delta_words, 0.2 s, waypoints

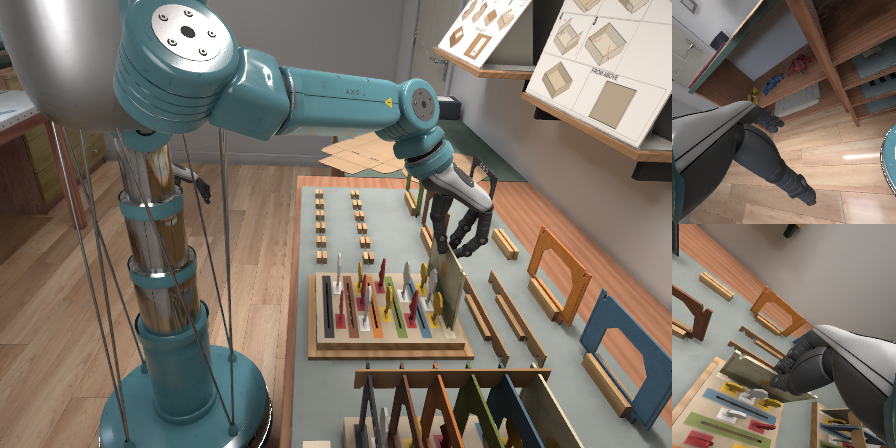R 192 335 546, -4 100 -1, 99 4 -12, 0, tips 15 36 125, 21 50 125, 4 53 124. L -413 599 1153, -1 100 -1, -84 -1 -54, 96, tips 15 12 123, 21 -106 124, 4 -106 125. Base. Camera 1317, 3 49 87, 100 -5 0

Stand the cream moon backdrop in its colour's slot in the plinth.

R down 5 near 1 tipaway 1 close 1t501506499i500501500m500499500 L right 0 B500500500
